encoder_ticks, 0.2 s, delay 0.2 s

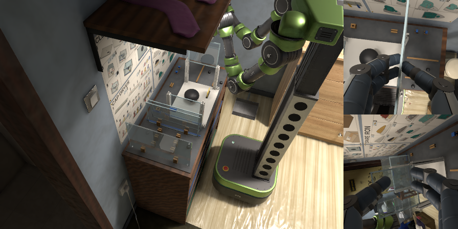R joints 40 23 89 112 -103 111, 560 -335 1178, 36 83 -42, -7 -43 -90, 30, tips 0 -24 145, 12 23 147, -12 23 146. L joints -41 23 126 14 -103 131, 482 -104 1193, 47 2 -88, 3 -100 -1, 0, tips 0 8 144, 12 -6 146, -12 -6 146. Torso joints 708. Base. Camera 183 1219 2105, 23 -60 -76, -93 -36 0
2502,2307,3060,3321,877,3314,30,0,-24,145,12,23,147,-12,23,146,1580,2307,3483,2202,878,3537,0,0,8,144,12,-6,146,-12,-6,146,708,0,0,2048

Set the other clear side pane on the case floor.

2502,2307,3061,3320,878,3315,30,0,-24,145,12,23,147,-12,22,146,1549,2288,3421,2158,918,3516,0,0,-12,134,12,12,136,-12,13,136,708,0,0,2048
